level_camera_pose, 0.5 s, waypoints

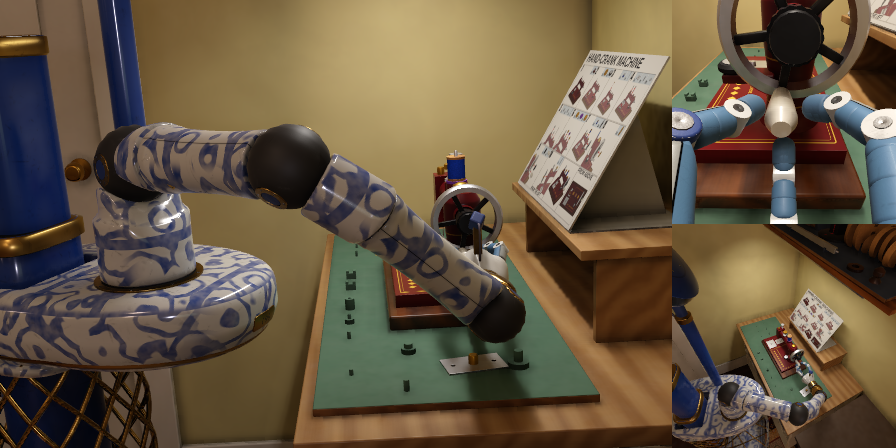R 182 358 1208, 2 1 100, 87 50 -2, 31, tips 0 -24 147, 20 12 147, -20 12 147. Base. Camera 482, -2 23 97, 100 7 0
R545590552502501600587550498031t500500500i500500500m500500500 B500500500

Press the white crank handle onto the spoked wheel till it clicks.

R548590552503500600587550497031i501501500m500500499
